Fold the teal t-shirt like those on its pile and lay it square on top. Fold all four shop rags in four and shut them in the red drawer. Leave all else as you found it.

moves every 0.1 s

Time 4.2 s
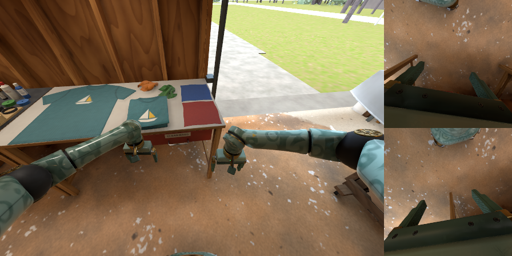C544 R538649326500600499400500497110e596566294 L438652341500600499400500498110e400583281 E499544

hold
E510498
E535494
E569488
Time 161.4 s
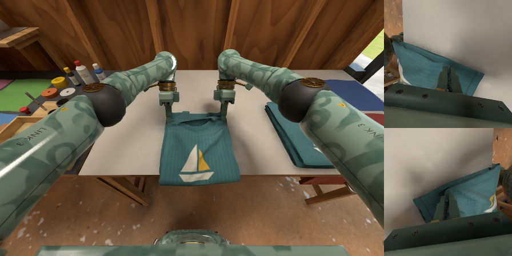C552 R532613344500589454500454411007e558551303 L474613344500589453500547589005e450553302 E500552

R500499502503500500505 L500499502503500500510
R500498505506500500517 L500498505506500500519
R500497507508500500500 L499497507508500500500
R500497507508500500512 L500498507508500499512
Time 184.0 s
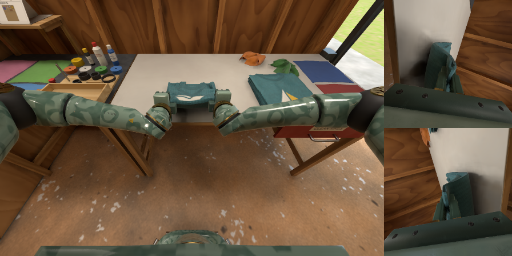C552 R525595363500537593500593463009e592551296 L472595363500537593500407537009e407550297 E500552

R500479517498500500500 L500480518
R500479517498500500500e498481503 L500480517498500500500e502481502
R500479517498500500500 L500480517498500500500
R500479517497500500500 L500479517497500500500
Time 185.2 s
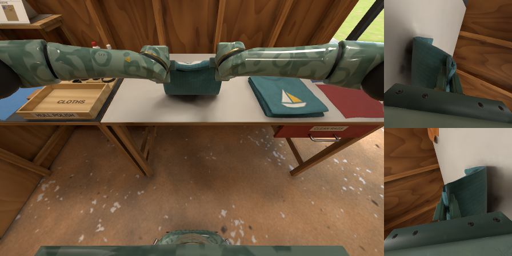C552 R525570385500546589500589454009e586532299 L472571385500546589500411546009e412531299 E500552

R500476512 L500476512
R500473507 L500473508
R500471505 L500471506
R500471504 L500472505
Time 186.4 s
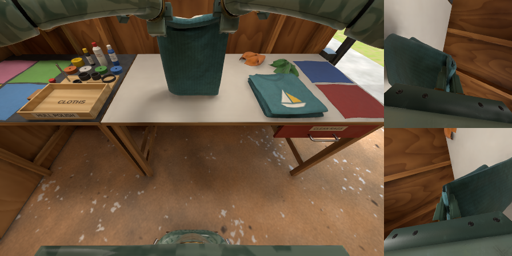C552 R525537394500547588500588453009e580517298 L472537394500547588500412547009e418516298 E500552

R500472505 L500471505
R500472505 L500472505
R500471505 L499471505
R500473504 L500473505
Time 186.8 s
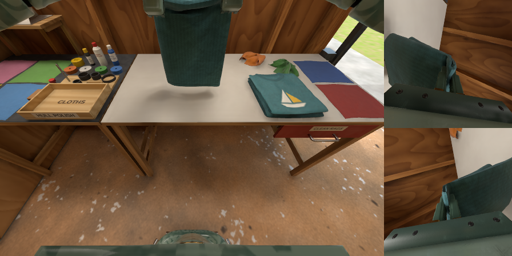C552 R525526397500547588500588453009e576513297 L472526396500547588500412547009e422512297 E500552

R500482502 L500482503
hold
hold
hold
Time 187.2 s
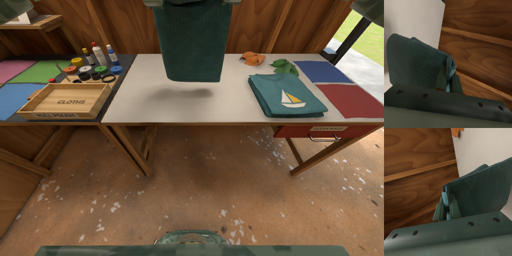C552 R525523397500547588500588453009e574512297 L472523397500547588500412547009e424511297 E500552

hold
R500499499 E500492
E500471
E500447
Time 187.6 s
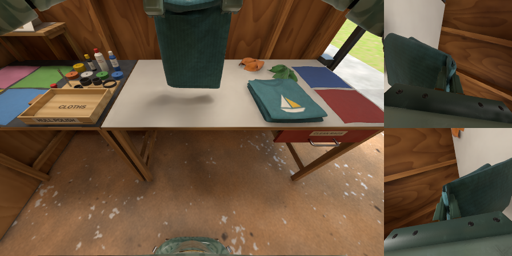C548 R525524397500547588500588453009e574513297 L472524396500547588500412547009e424512296 E500548

E500435
E500445
hold
hold
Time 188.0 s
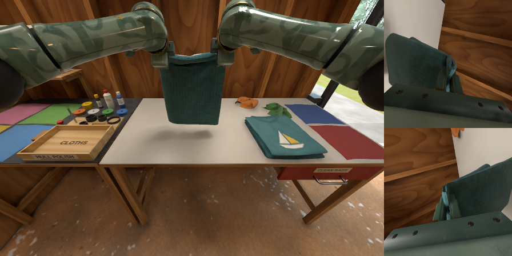C536 R525529395500547588500588453009e574518295 L472529395500547588500412547009e424517295 E500536

hold
hold
hold
hold
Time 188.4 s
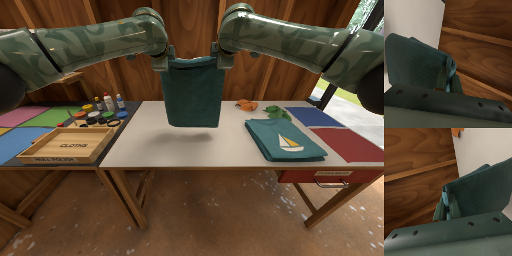C535 R525529395500547588500588453009e574518295 L472530395500547588500412547009e424518295 E500536

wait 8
B500499500
B502495500
B504488500
B506480501
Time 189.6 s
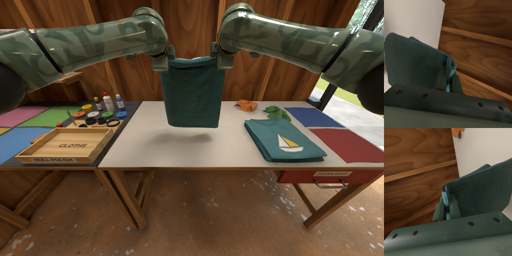C535 R525529395500547588500588453009e575518295 L472530395500547588500412547009e424518295 E500536

B508473501
R502499499500499500500 B511466501
B513460502
B515454502
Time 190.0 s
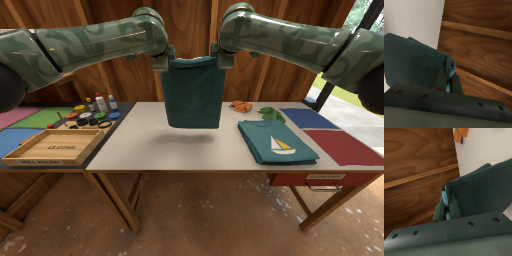C535 R525529395499547588500588453009e575518295 L472530395500547588500412547009e424518295 E500536

B516449502
B517444502
B518440502
B520437502
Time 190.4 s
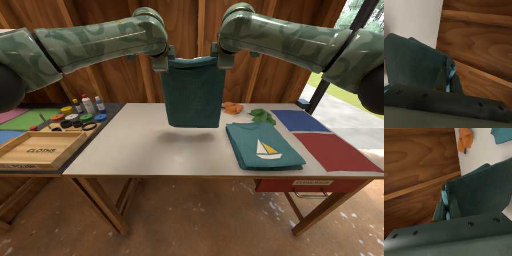C535 R525529395499547588500588453009e578518296 L472530395500547588500412547009e427518296 E500536

B521435502
B521433503
B521433503
B522432503
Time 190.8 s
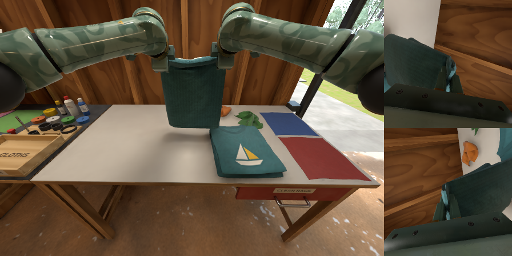C535 R525529395499547588500588453009e575518295 L472530395500547588500412547009e424518295 E500536

B521433502
B520435502
B520438502
B519441502
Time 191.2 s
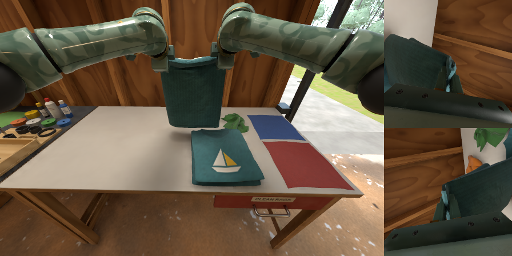C535 R525529395499547588500588453009e574518295 L472530395500547588500412547009e423518295 E500536

B517445502
B515450502
B514456502
B512462501
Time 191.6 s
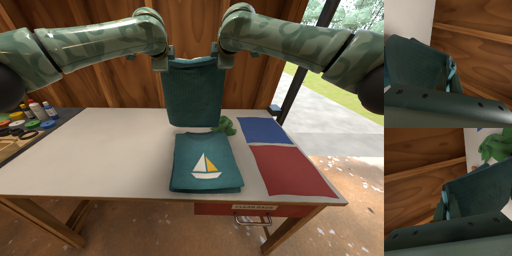C535 R525529395499547588500588453009e576518296 L472530395500547588500412547009e425517295 E500536

B510468501
B508475501
B506482501
B503490500
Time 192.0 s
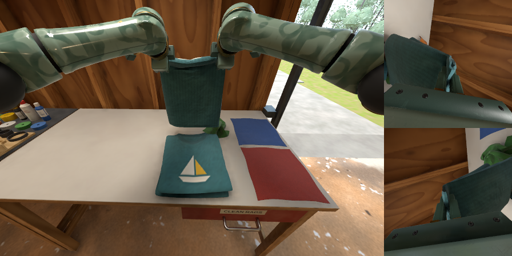C535 R525529395499547588500588453009e574518295 L472530395500547588500412547009e423517295 E500536

hold
hold
hold
hold
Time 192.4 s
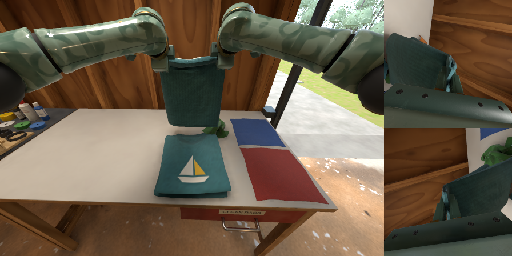C535 R525529395499547588500588453009e575518295 L472530395500547588500412547009e424518295 E500536

hold
hold
hold
hold
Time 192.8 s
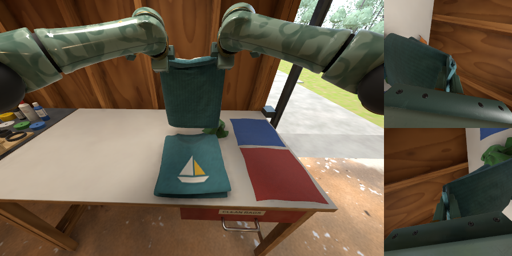C535 R525529395499547588500588453009e574518295 L472530395500547588500412547009e424518295 E500536

hold
hold
hold
hold
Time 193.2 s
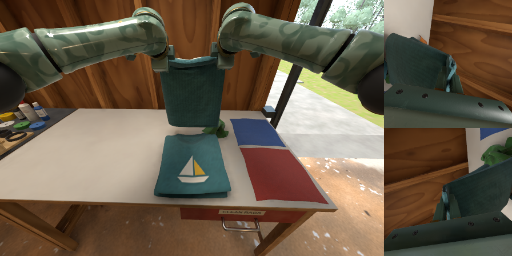C535 R525529395499547588500588453009e574518295 L472530395500547588500412547009e424518295 E500536

hold
hold
hold
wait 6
R500500499 L500500499
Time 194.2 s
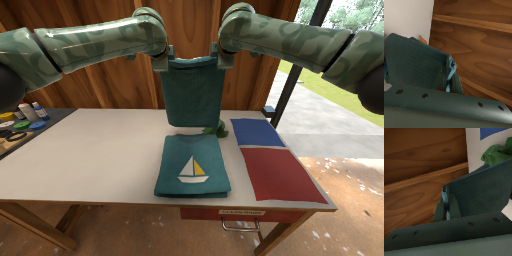C535 R525529395499547588500588453009e574518295 L472530395500547588500412547009e424518295 E500536

R499506498499500500500 L499506498499500500500
R499513497497500500500 L499513497498500500500
R499517497497500500500 L499516497497500500500
R500517498497500500500 L499517497496500500500
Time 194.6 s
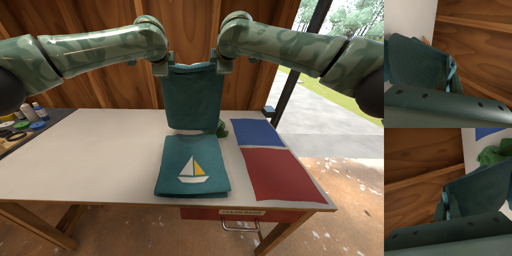C535 R525535394499550587500587450009e575520296 L472535394500550587500413550009e423519295 E500536

R500517497497500500500 L499516496496500500500
R499516496496500500500 L499515495497499500500
R499514490 L499513489497499500500
R500510483497500500500 L499511483497500500500
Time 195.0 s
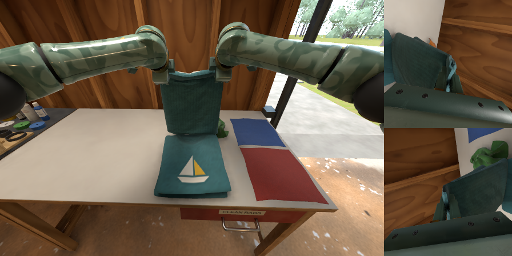C535 R525542391500554584500584446008e576522296 L472542391499554584500416554009e421521295 E500536

R501509479 L500509479
R500508478497500500500 L500509478498500500500
R499509479497500500500 L500509479497500500500
R500509480 L500509480497500500500e490496495
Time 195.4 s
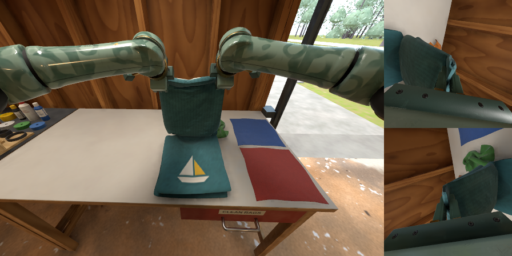C535 R525546383499556583500583444008e582522294 L472546383500556583500417556009e415521294 E500536

R500511481498500500500 L500510481497500500500e493495496
R501512483 L500511482
R501512484498500500500 L500512483498500500500
R500512484e507499498 L500513483
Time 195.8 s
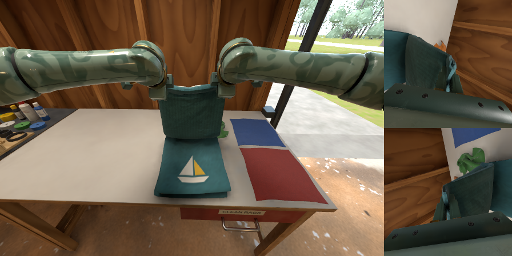C535 R525551376499558581500581442008e586523293 L472551376500558581500419558009e412520292 E500536

R499512483498500500500e506498498 L500513483498500500500
R500512483e506499496 L500512483
R501513483 L500512483
R500513484498500500500 L500512484498500500500
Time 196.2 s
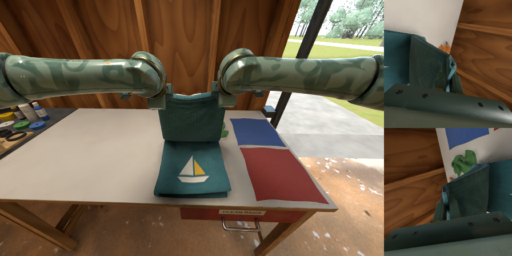C535 R525556369499559580500580441008e589522292 L472556369500559580500420559008e409520291 E500536

R500511484 L500511484
R500511483 L500512483
R500512483499500500500 L500513483499500500500
R500512485498500500500 L500512484498500500500
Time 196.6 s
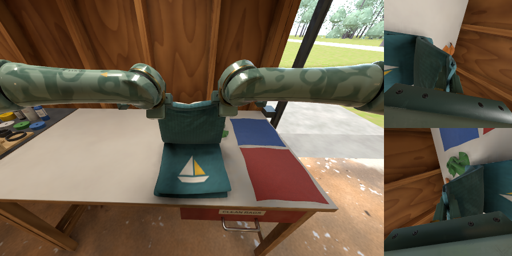C535 R525561363499561579500579439008e591523291 L472561362500561579500421561008e406521290 E500536

R501508490 L500507489
hold
hold
hold
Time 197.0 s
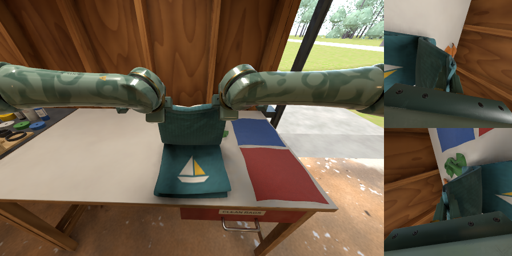C535 R525563361499562579500579438008e592523291 L472562361500562579500421562008e406521290 E500536

hold
R499499499
hold
R499499499
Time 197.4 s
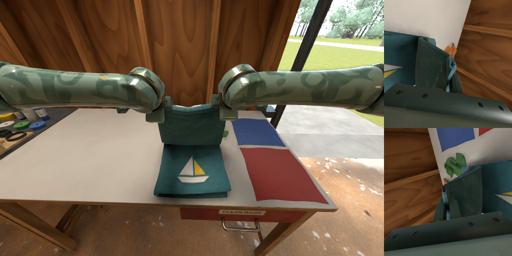C535 R525563361499562579500579438008e592523291 L472562361500562579500421562008e406521290 E500536

hold
L500500499
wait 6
R500506493 L500506494
R501513488 L500512488
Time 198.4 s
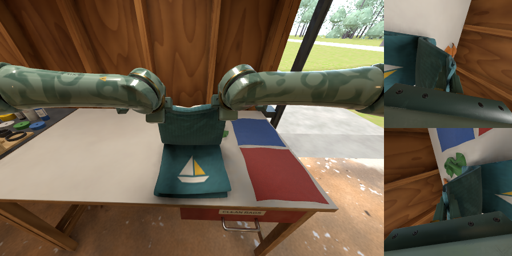C535 R525563360499562579500579438008e592523291 L472563360500562579500421562008e406522290 E500536

R501516485499500500500 L500516485499500500500
R500516485 L500515485e499501500
R500516486 L500516485e499500500
R500516486499501500500 L501515485499500500500e499501500
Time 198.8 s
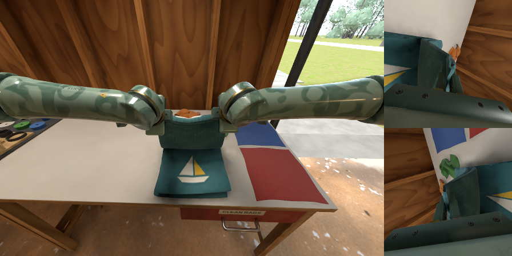C535 R525571354499562578500578438008e594526291 L472570354500562579500421562008e405523290 E500536

R501516486 L501516486e498505501
R500515486499500500500 L500516486498500500500
R500516486 L500516485
R500516486499500500500 L500515485
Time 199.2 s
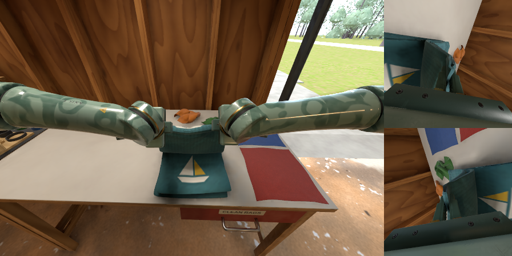C535 R525577349500563578500578437008e594528291 L472577348500563577500423563008e404525291 E500536

R501516486 L500515486499500500500
R501516485499500500500 L500516486
R500516485 L500516486
R500515486499500500500 L501516485499500500500
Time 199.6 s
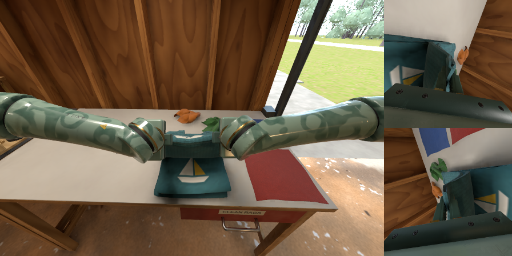C535 R525583344499564577500577436008e595531292 L472583344500564577500423564008e404528291 E500536

R500516486 L501516486
R500516486498500500500 L500516486498500500500
R500516487 L500516486
R500516487 L500516486
